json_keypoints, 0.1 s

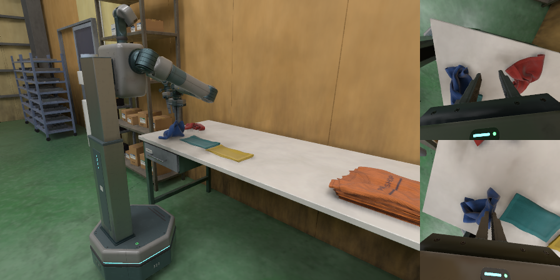R 450 36 939, 0 4 -100, 33 -94 -3, 9. L 543 238 968, 0 -22 -98, 92 39 -8, 51. Base. Camera -644 -1475 1356, 66 69 -30, 72 -69 -1
{"right": {"points": [449.9, 31.9, 1059.0, 445.5, 50.0, 939.6, 455.0, 22.8, 938.6]}, "left": {"points": [542.6, 264.8, 1085.1, 575.4, 252.2, 965.0, 510.2, 224.8, 971.0]}, "base": [0.0, 0.0, 0.000]}

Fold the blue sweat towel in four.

{"right": {"points": [453.0, 26.5, 1064.9, 447.4, 44.9, 945.8, 459.1, 23.2, 944.5]}, "left": {"points": [534.6, 274.1, 1083.5, 564.7, 255.1, 963.5, 505.2, 218.2, 975.5]}}
